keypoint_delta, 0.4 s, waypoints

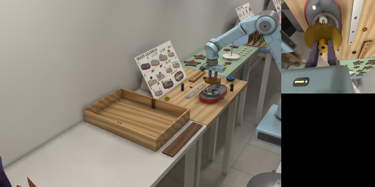R 402 714 1579, 1 100 0, -80 0 60, 23. Base. Camera 1702, -2 46 89, 100 4 0

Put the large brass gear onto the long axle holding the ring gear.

R500506501491500507510500493 B500500500
